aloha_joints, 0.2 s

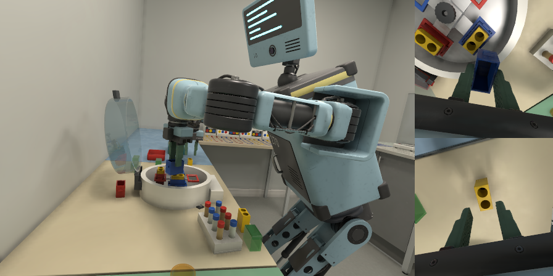R joints 110 58 -89 113 -96 86 136, 464 -281 90, 0 0 -100, -99 -17 0, 37. L joints 121 31 -91 102 93 -91 -70, 495 119 157, 0 0 -100, -64 77 1, 29. Torso joints 395. Base. Camera 415 819 366, -3 -99 -17, -99 1 10
[2.104, 0.545, -1.580, 1.777, 1.619, -1.582, -1.219, 0.27, 1.921, 1.009, -1.554, 1.977, -1.671, 1.508, 2.372, 0.34, 0.395, 0.000, 0.000, 0.000]

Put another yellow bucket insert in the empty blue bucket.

[2.092, 0.372, -1.570, 1.661, 1.612, -1.583, -1.351, 0.22, 1.917, 1.024, -1.557, 1.975, -1.675, 1.504, 2.356, 0.34, 0.396, 0.000, 0.000, 0.000]
